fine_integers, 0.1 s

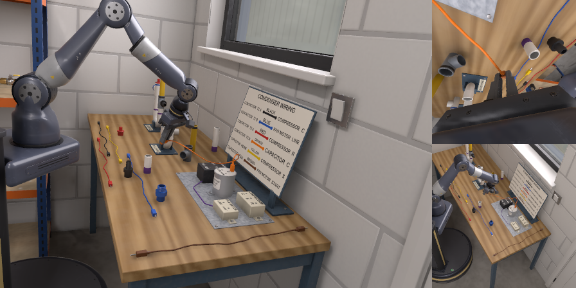R 339 -336 118, 8 38 -92, -98 18 -1, 11. Base. Camera -786 -927 517, 90 31 -30, 36 -93 12
33933,-33587,11842,-18024,21510,3512,1077,0,0,0

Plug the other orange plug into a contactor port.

31987,-35071,14061,-20697,21279,2303,0,-23,-1,-3
